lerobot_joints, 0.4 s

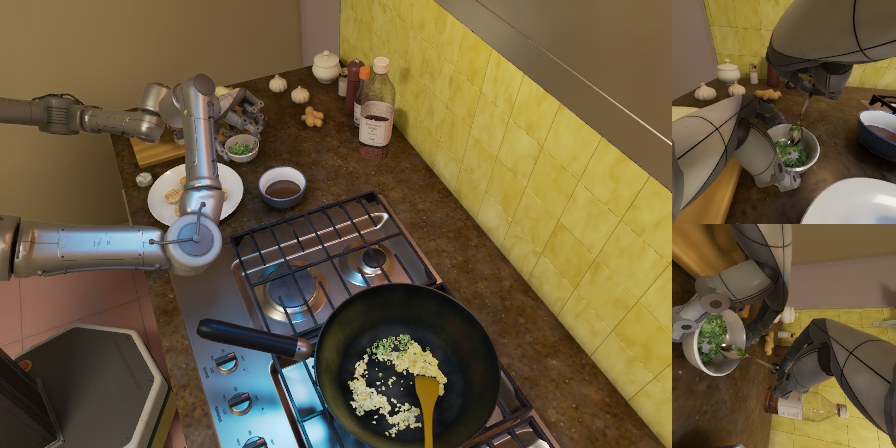R joints 59 32 -38 97 -163 76 173, 762 -77 1021, 60 -47 -65, 68 73 10, 0, tips 18 40 122, 20 56 124, 7 47 71, -11 46 63. L joints 44 27 -48 102 19 -58 88, 714 -29 942, 16 -63 -76, -99 -10 -12, 75, tips 11 -5 134, 26 -100 135, 7 -94 135, -11 -47 60. Torso joints 710. Camera 285 -993 1814, 40 52 -76, 79 -61 1
{"right_j1.pos": 59.4, "right_j2.pos": 31.8, "right_j3.pos": -38.4, "right_j4.pos": 97.1, "right_j5.pos": -163.0, "right_j6.pos": 76.5, "right_j7.pos": 173.1, "right_grip.pos": 0, "right_thumb_x.pos": 17.9, "right_thumb_y.pos": 39.8, "right_thumb_z.pos": 122.3, "right_index_x.pos": 19.6, "right_index_y.pos": 55.5, "right_index_z.pos": 124.1, "right_middle_x.pos": 7.5, "right_middle_y.pos": 47.5, "right_middle_z.pos": 70.9, "right_ring_x.pos": -10.7, "right_ring_y.pos": 45.9, "right_ring_z.pos": 62.6, "left_j1.pos": 44.3, "left_j2.pos": 26.7, "left_j3.pos": -48.4, "left_j4.pos": 102.3, "left_j5.pos": 18.6, "left_j6.pos": -57.6, "left_j7.pos": 88.5, "left_grip.pos": 73, "left_thumb_x.pos": 11.2, "left_thumb_y.pos": -5.2, "left_thumb_z.pos": 134.0, "left_index_x.pos": 26.2, "left_index_y.pos": -99.9, "left_index_z.pos": 135.2, "left_middle_x.pos": 6.8, "left_middle_y.pos": -93.9, "left_middle_z.pos": 135.3, "left_ring_x.pos": -10.8, "left_ring_y.pos": -46.6, "left_ring_z.pos": 60.3, "t1.pos": 710.1}

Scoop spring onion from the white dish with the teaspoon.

{"right_j1.pos": 58.7, "right_j2.pos": 31.5, "right_j3.pos": -34.8, "right_j4.pos": 92.4, "right_j5.pos": -154.8, "right_j6.pos": 74.9, "right_j7.pos": 171.8, "right_grip.pos": 0, "right_thumb_x.pos": 17.9, "right_thumb_y.pos": 45.0, "right_thumb_z.pos": 120.4, "right_index_x.pos": 20.5, "right_index_y.pos": 49.6, "right_index_z.pos": 121.2, "right_middle_x.pos": 7.3, "right_middle_y.pos": 47.5, "right_middle_z.pos": 71.6, "right_ring_x.pos": -10.7, "right_ring_y.pos": 45.9, "right_ring_z.pos": 62.6, "left_j1.pos": 44.3, "left_j2.pos": 26.7, "left_j3.pos": -48.3, "left_j4.pos": 102.3, "left_j5.pos": 18.6, "left_j6.pos": -57.6, "left_j7.pos": 88.5, "left_grip.pos": 58, "left_thumb_x.pos": 12.1, "left_thumb_y.pos": -20.9, "left_thumb_z.pos": 133.8, "left_index_x.pos": 25.9, "left_index_y.pos": -94.8, "left_index_z.pos": 135.6, "left_middle_x.pos": 6.9, "left_middle_y.pos": -85.9, "left_middle_z.pos": 134.3, "left_ring_x.pos": -10.7, "left_ring_y.pos": -45.9, "left_ring_z.pos": 60.6, "t1.pos": 710.1}
